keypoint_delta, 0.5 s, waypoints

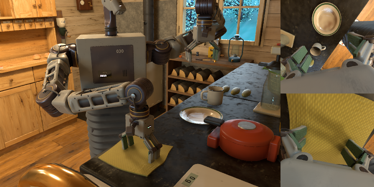R -13 479 720, -2 100 2, -75 -3 66, 111. L 270 230 1059, 0 100 0, -99 0 -12, 112. Camera 1383, -1 34 94, 100 3 0

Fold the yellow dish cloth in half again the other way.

R501492500497500501504502496 L500500500500500499500500499
